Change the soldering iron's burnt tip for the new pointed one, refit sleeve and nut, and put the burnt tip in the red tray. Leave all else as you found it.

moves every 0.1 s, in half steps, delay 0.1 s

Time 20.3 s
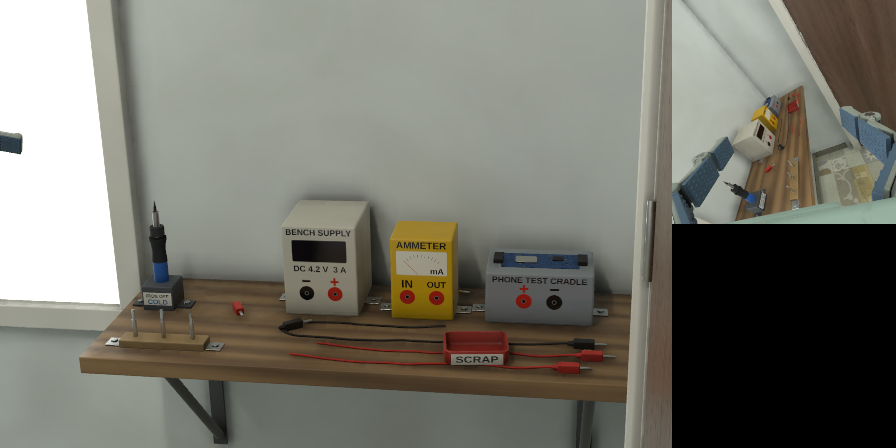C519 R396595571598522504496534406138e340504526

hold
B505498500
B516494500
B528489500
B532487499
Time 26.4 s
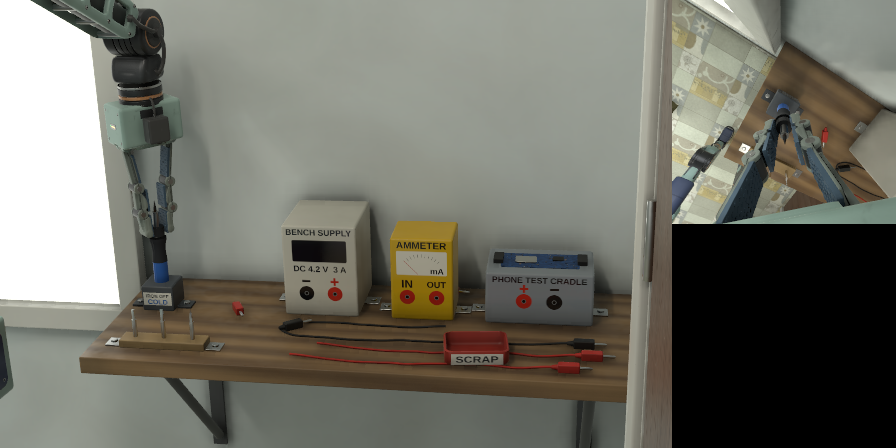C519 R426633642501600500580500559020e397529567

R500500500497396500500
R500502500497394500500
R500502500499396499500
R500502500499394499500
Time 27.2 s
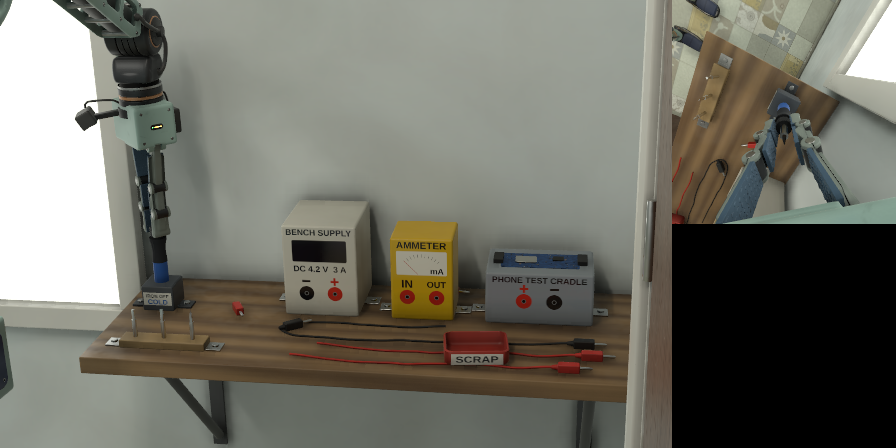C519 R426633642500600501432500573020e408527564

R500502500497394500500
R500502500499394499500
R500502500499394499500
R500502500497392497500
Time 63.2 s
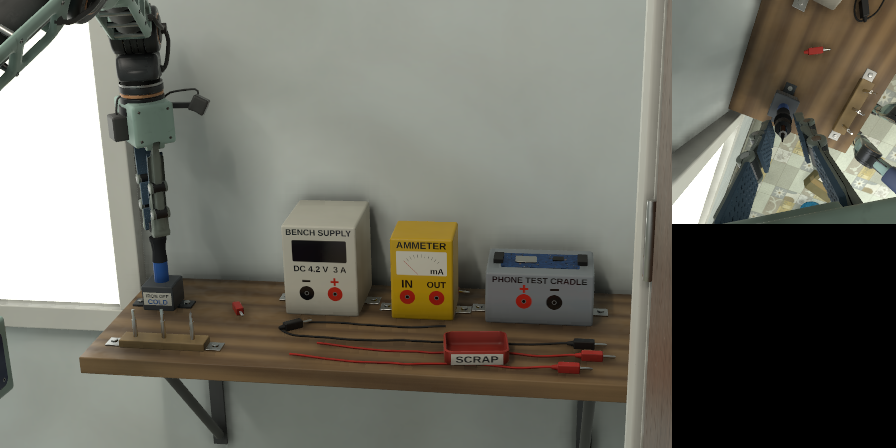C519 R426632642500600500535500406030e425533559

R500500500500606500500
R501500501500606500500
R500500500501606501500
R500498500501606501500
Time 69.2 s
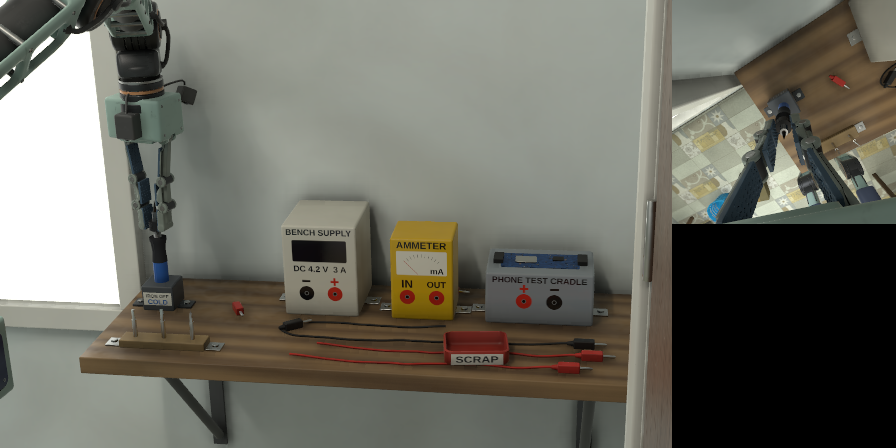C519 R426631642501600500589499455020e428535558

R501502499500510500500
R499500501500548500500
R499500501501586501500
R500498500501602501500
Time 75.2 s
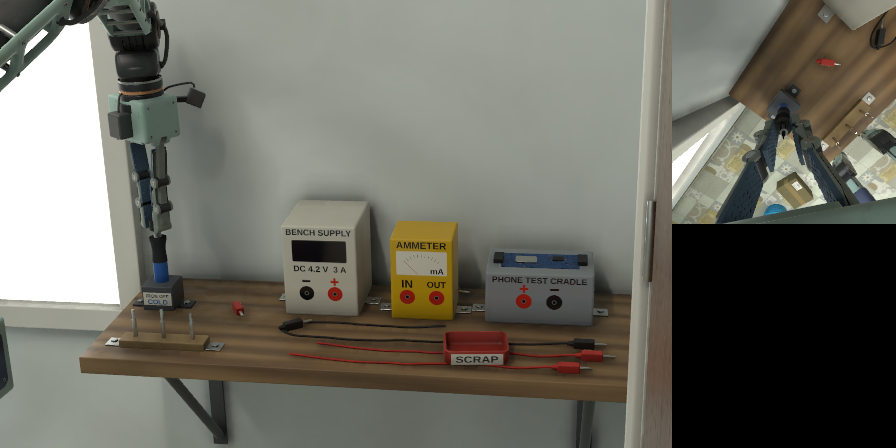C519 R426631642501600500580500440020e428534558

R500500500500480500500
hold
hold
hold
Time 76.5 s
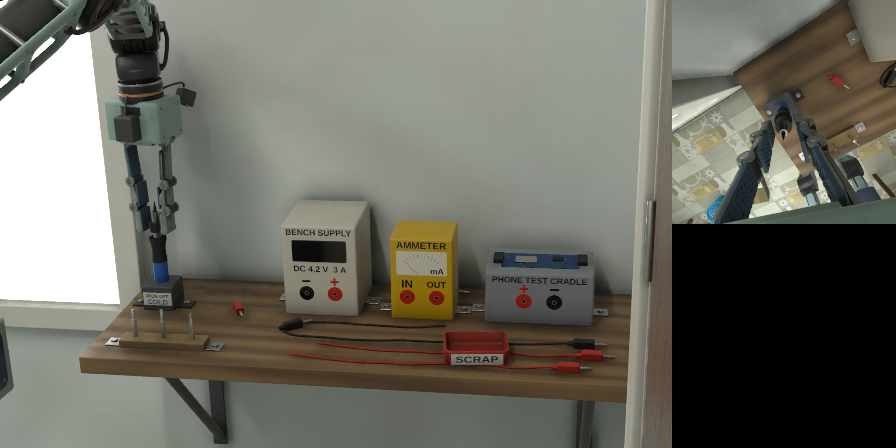C519 R426631642501600500589499455030e429534558

R501488499516502490500
R500494500521502488500
R497494500527502485500
R497496497529502484500
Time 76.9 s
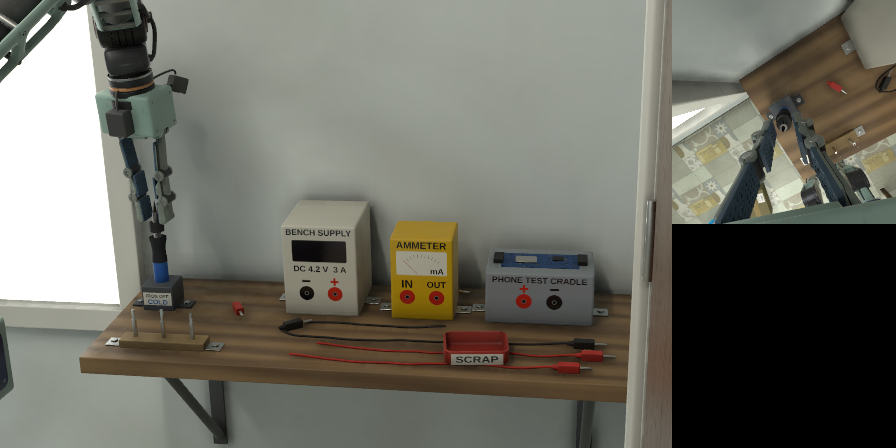C519 R426627642507599511588499453026e428525553

R500496497527502485500
R499496499527502485500
R497498497529502484500
R494496497527502485500
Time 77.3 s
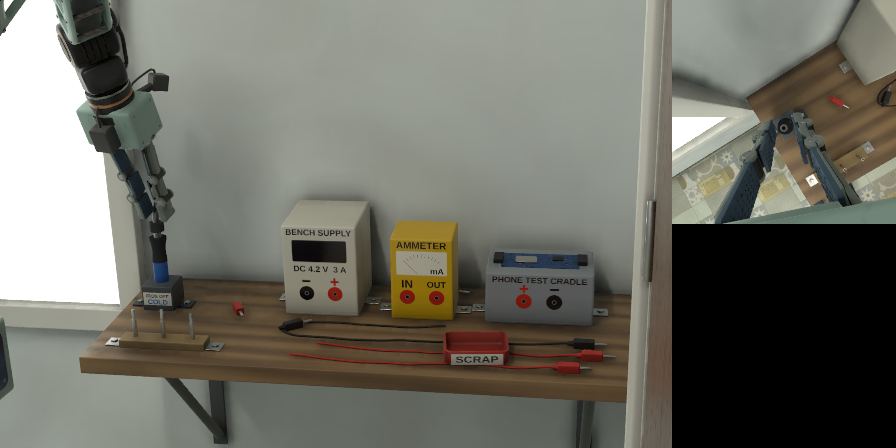C519 R426627641519593532587499452026e422513546

R496498499526502486500
R499502499523502489500
R497504497516502493500
R497504497
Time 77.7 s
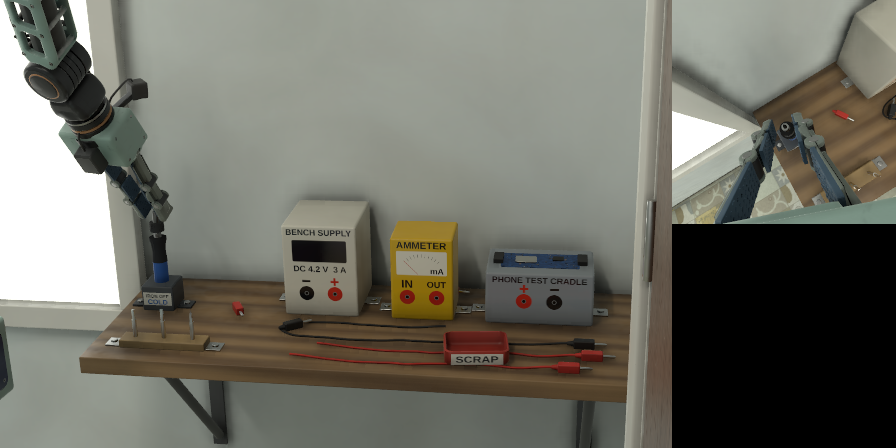C519 R426627640528582549587500450026e406505546

hold
hold
hold
R504498501
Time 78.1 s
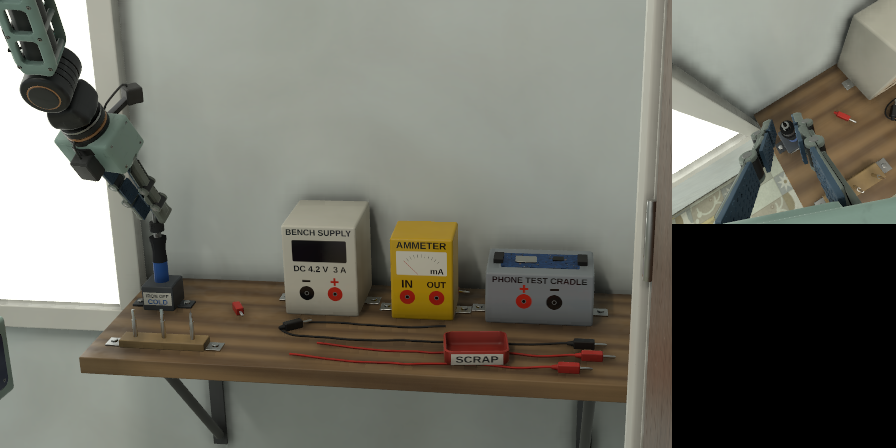C519 R425627640530580551586500450026e403505547

R507496504
hold
hold
hold
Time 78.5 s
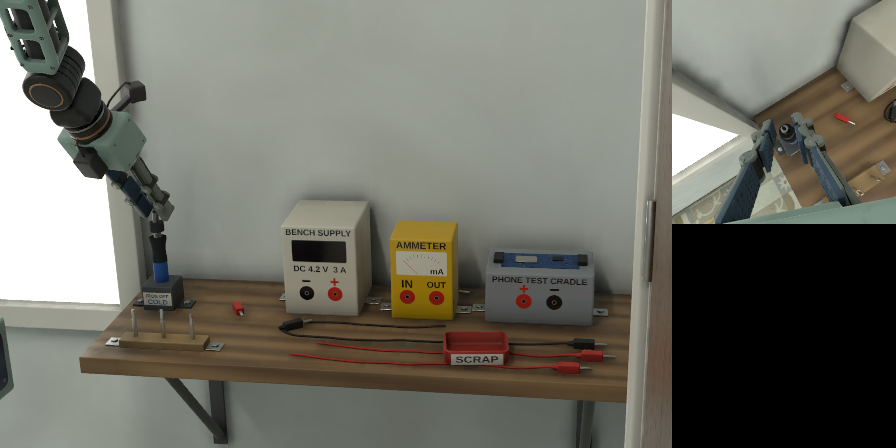C519 R426627641530580551586500450026e403505547

R500500500500500500480
hold
hold
hold
hold
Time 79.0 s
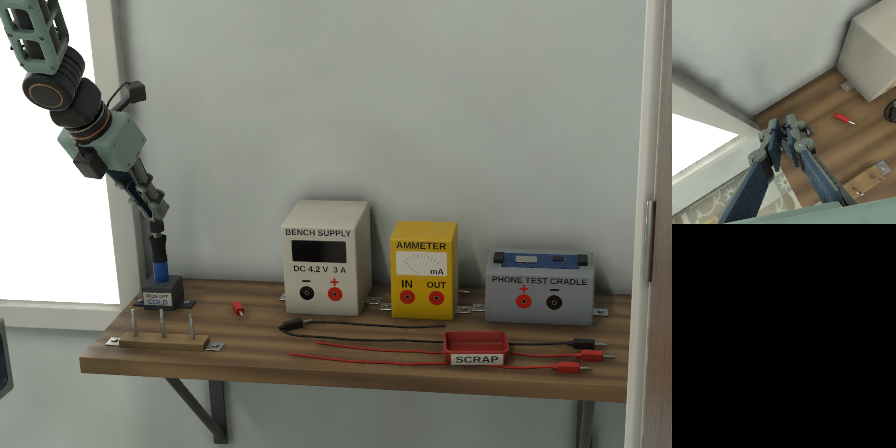C519 R426627641530581551586500450010e403505547

hold
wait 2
R500486500
R500470500
R500456500
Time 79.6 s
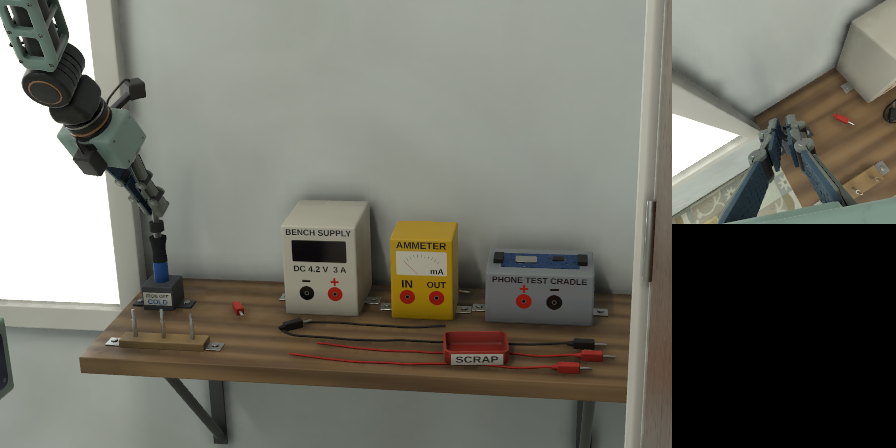C519 R426625641530580551586500450009e403505546

R500448500
R500442500
R500444497
R502452487500502500500
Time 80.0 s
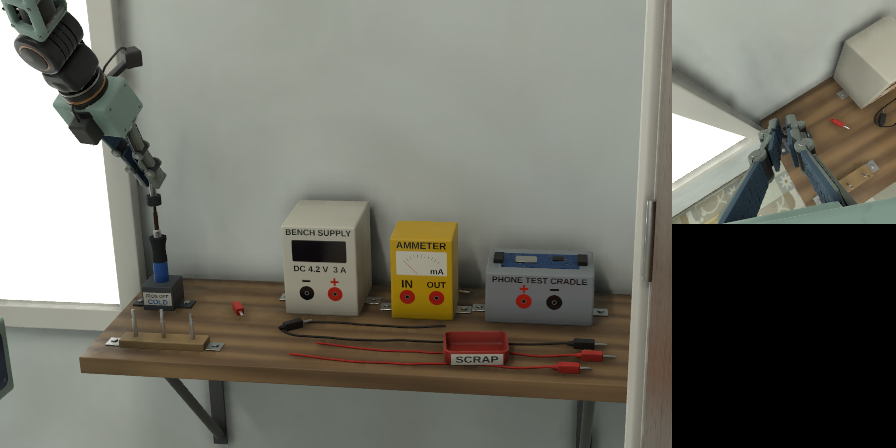C519 R426613641530581551586500450009e405500540

R501466472
R500494448500502500500
R500520431500504500500
R500548431500504500500
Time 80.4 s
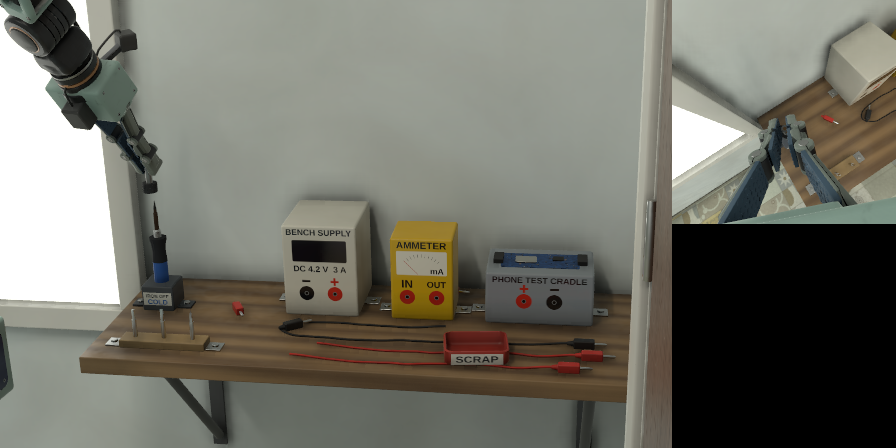C519 R426609632531580551586500448009e403494532

R498570443497504500500e490506515
R499592462e516526540
R503608477
R500612492
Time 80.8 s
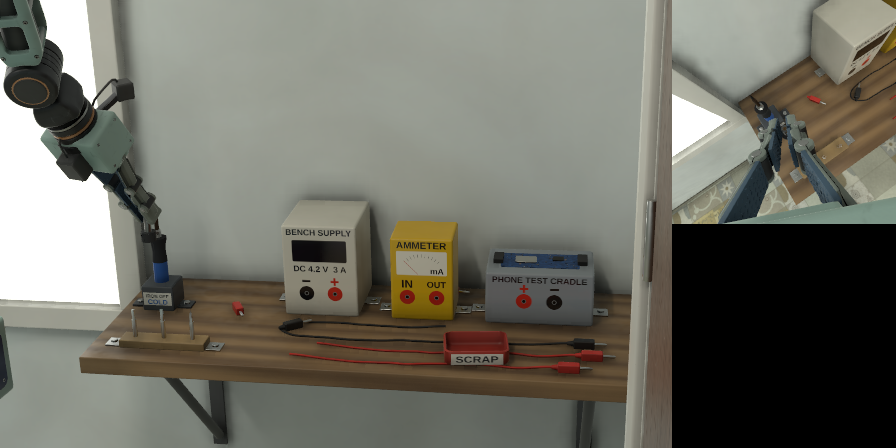C519 R426625621532581550584499446009e401496535

R500610500
R499596501
R500584500
R500564497
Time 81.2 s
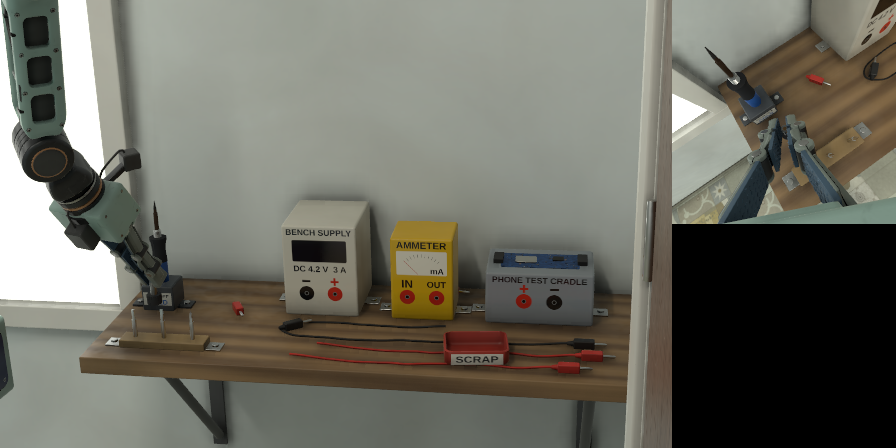C519 R426648621532581550584500446009e413510549

R501542499
R500526500
R500520500
R500512500
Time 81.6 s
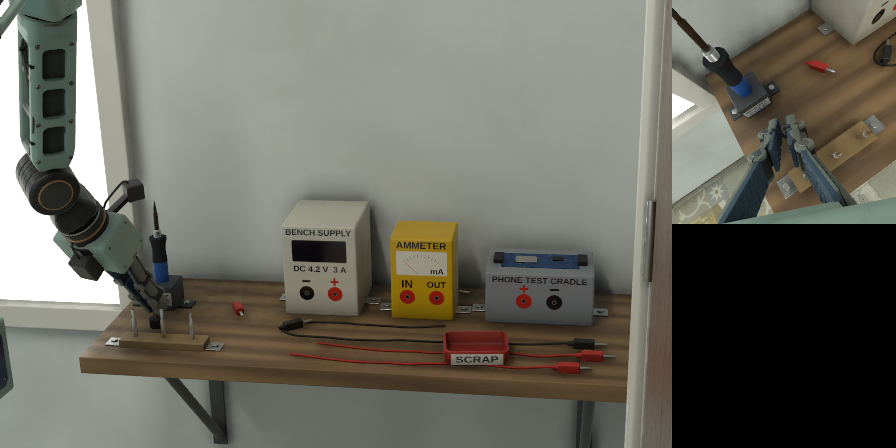C519 R426657621532580550584500446009e418519554

hold
hold
R500500500500500500500
hold
hold
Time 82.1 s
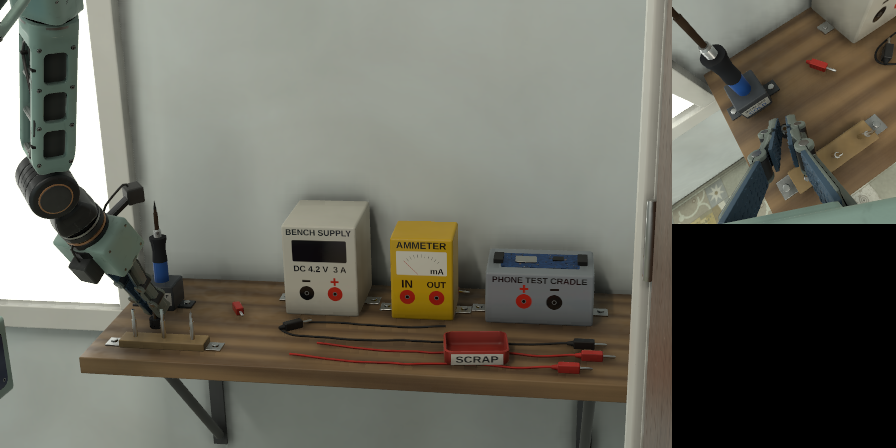C519 R426657621532580551584500446009e419520555

hold
R500500500500500500515
hold
hold
hold
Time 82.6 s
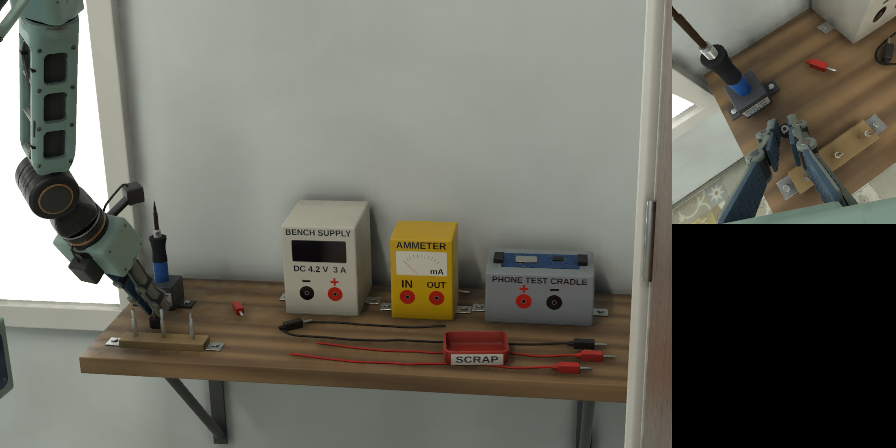C519 R426657621532580551584500446018e419520555

hold
hold
R500474500
R500446500499500501500
R500420500
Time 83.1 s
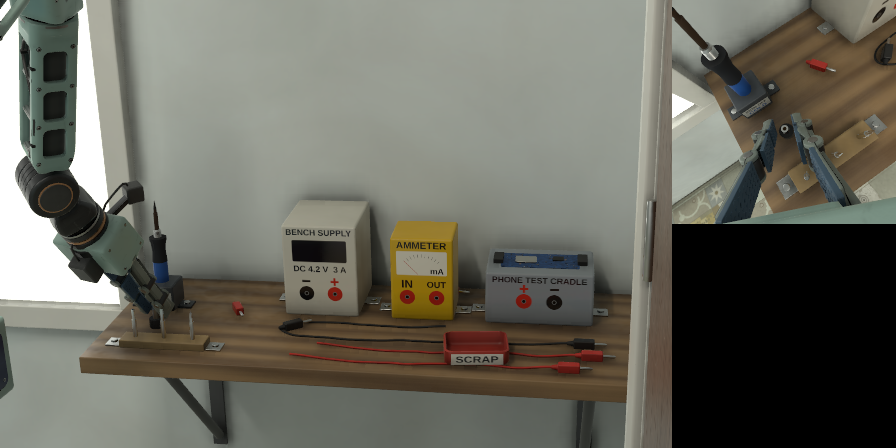C519 R426655621532580551584500446024e418519554

R500410503
R498404513
R498414521
R495436541499498499500
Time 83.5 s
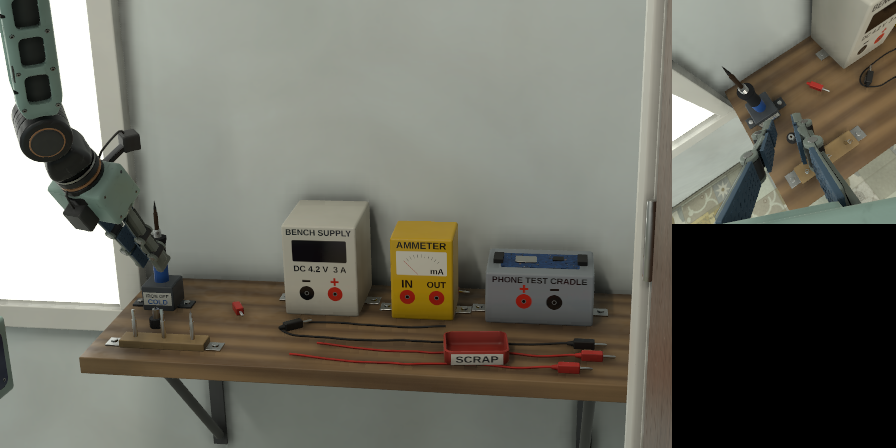C519 R426637622532581550584500446024e409504544

R495464558499496499500
R494490566500496500500
R497504561500496500500e504524530
R505510545
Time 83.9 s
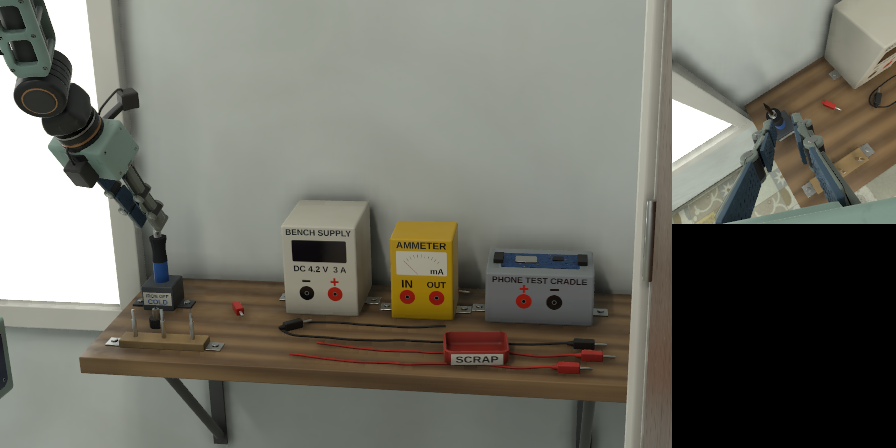C519 R425628633530581550586500448024e400502544

R509510533
R507506519
hold
hold
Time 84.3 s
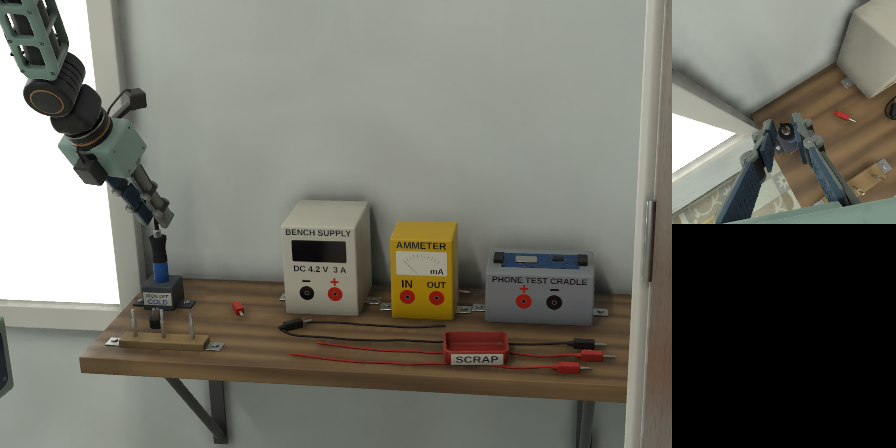C519 R426630641530581550586499449024e402506549

hold
hold
R500496500
R499494499503500500476
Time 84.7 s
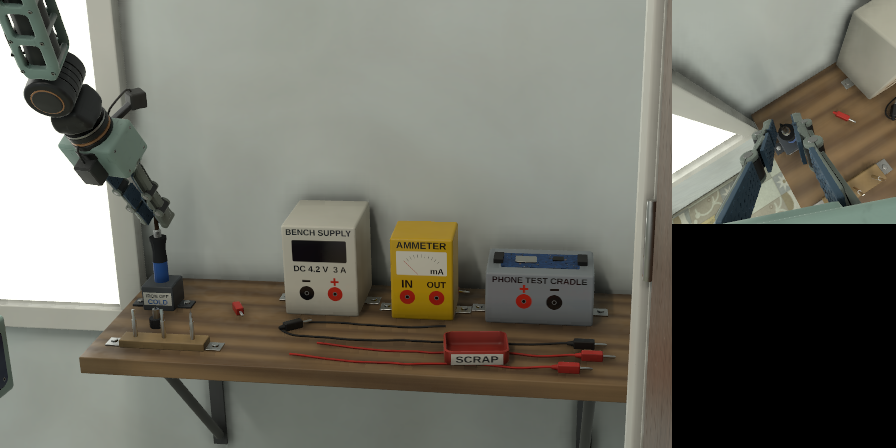C519 R426630640530581550586500449024e402506549

hold
hold
hold
R501500501
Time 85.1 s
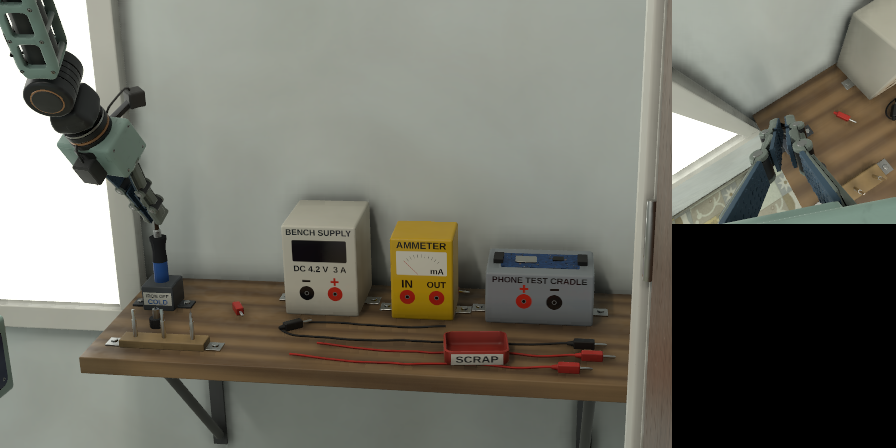C519 R426629640530580551586500449006e401505548

hold
hold
hold
R501490501
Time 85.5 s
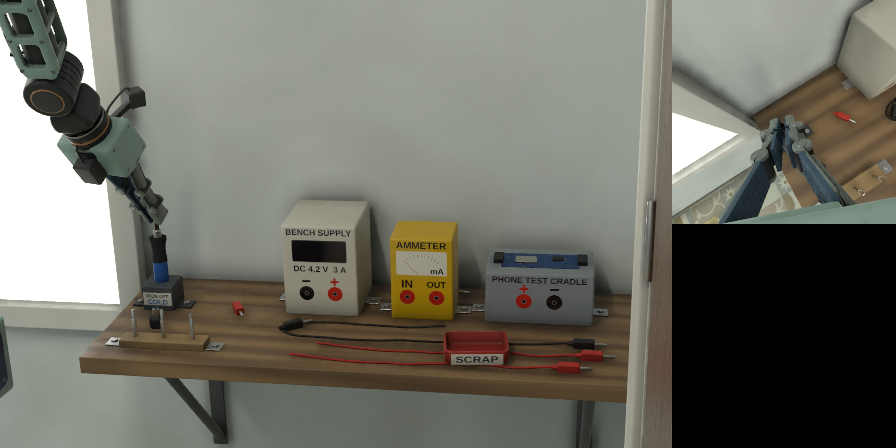C519 R426629640530580551586500449006e402506548

R500480500
R500470500
R501466501
R501466501
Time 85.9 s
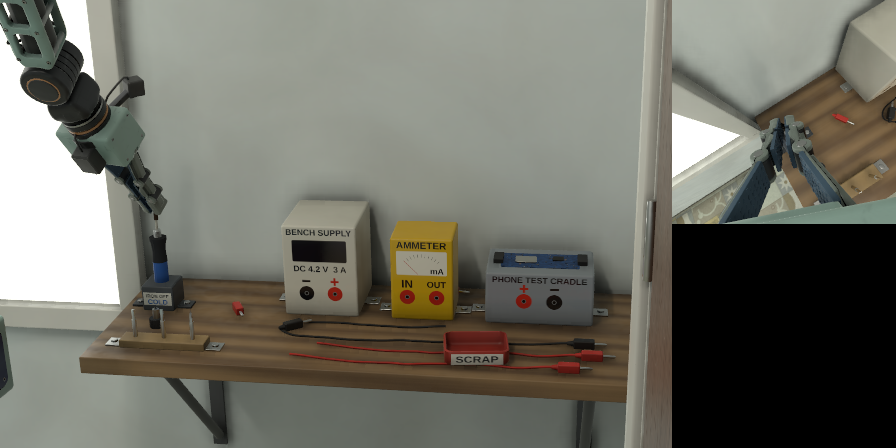C519 R426623640530580551586500449006e402503545

R501466499
R506466489500502500500
R515466478500504500500
R529486455500508500500
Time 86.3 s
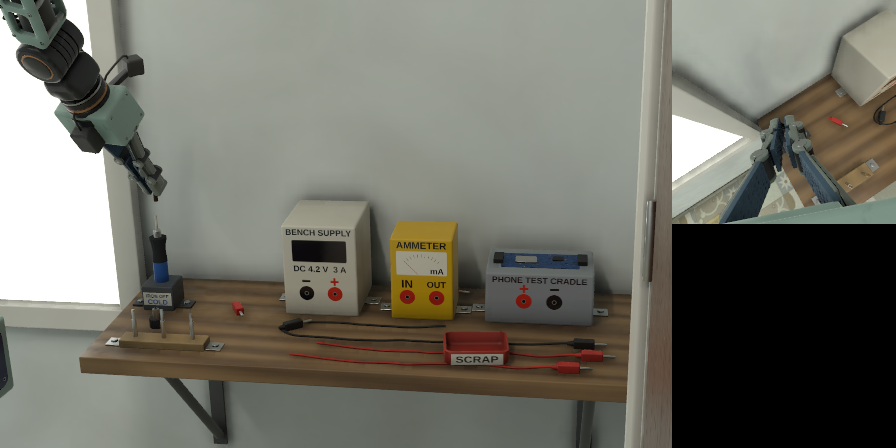C519 R427617639531580551586500448006e402500541

R541512436500510500500
R542532432500512500500
R540546434499514501500
R534570448497510500500
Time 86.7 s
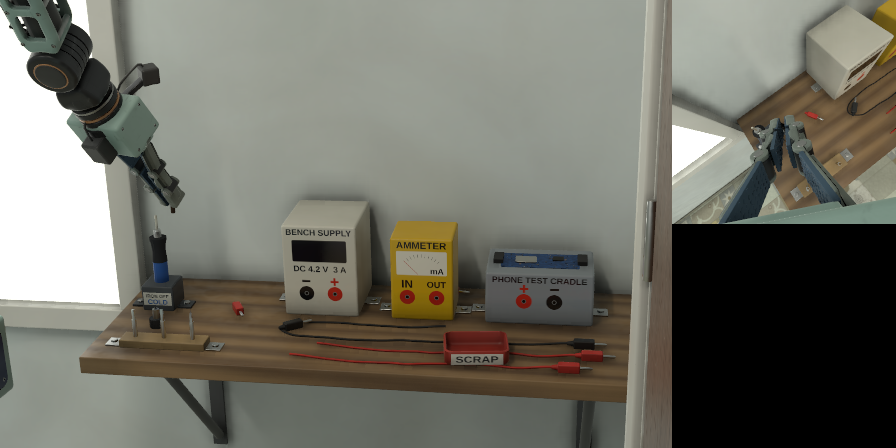C519 R436620626534580549581501442006e401496537

R525592462497506500500
R512606480
R503606494
R499598501
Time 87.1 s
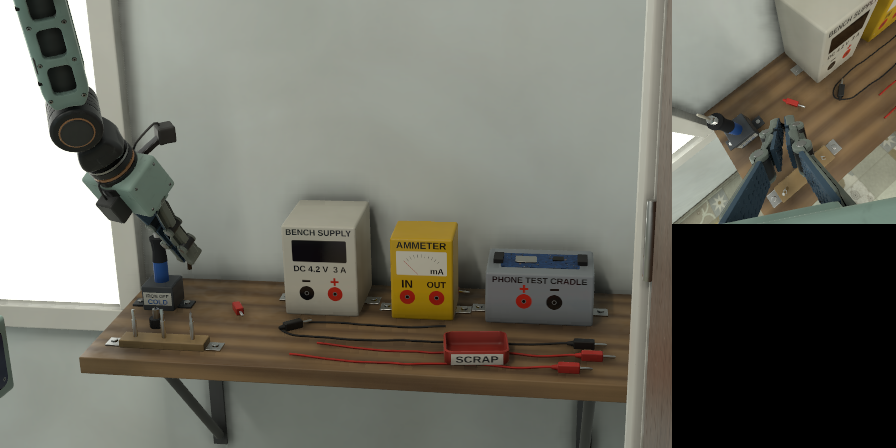C519 R440642619536581546579500439006e414508546

R499586501
R500560500
R499540499
R500528500
